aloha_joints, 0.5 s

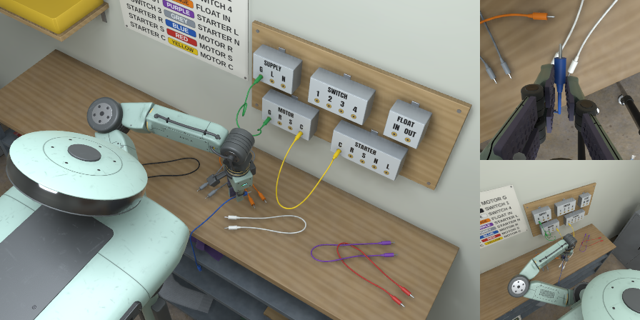R joints -58 111 67 134 -114 -95 -49, 540 -65 160, 10 9 -99, -52 -84 -13, 11. Torso joints 621. Base. Camera -202 -593 1410, 52 37 -77, 56 -83 -1
[-1.016, 1.935, 1.161, 2.347, -1.996, -1.655, -0.847, 0.09, 0.621, 0.000, 0.000, 0.000]

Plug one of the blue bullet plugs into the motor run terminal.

[-0.856, 2.069, 1.090, 2.028, -2.043, -1.784, -1.279, 0.00, 0.621, 0.000, 0.000, 0.000]
